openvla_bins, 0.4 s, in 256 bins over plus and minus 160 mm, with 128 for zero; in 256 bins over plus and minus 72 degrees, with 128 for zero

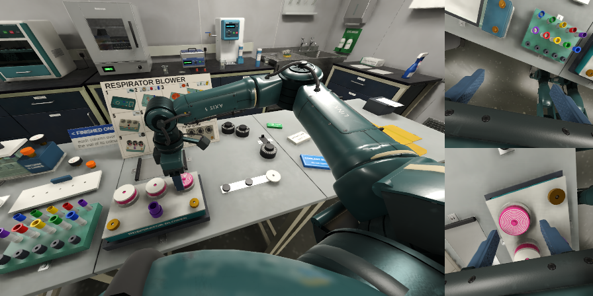R -130 85 451, -1 75 66, 22 65 -73, 68. L -531 131 169, 0 75 66, 90 -29 32, 110. Base. Head -26 41. Camera 475, 0 -75 -66

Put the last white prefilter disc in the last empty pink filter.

203 117 142 128 120 120 159 128 128 128 128 128 128 255 128 128 128 128 128
